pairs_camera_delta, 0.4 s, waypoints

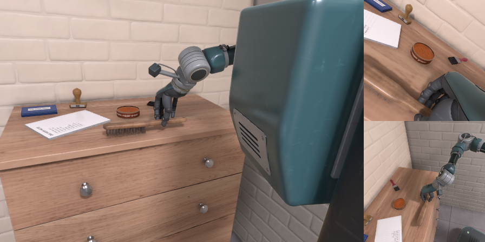R -63 -2 766, -16 94 31, -48 -35 80, 14, tips 16 31 124, 22 60 126, 4 60 125, -12 60 121, -27 56 109. Camera 310, 6 -93 -35

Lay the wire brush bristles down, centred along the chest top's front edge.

position x=+0 y=+2 z=+1 rotation rx=-0.1 ry=+0.0 rz=+0.1 grip=-14 thumb thumb_x=-1 thumb_y=+16 thumb_z=-5 index index_x=-1 index_y=-9 index_z=-3 middle middle_x=+0 middle_y=-4 middle_z=-1 ring ring_x=+0 ring_y=-3 ring_z=-1 little little_x=+0 little_y=-1 little_z=+0
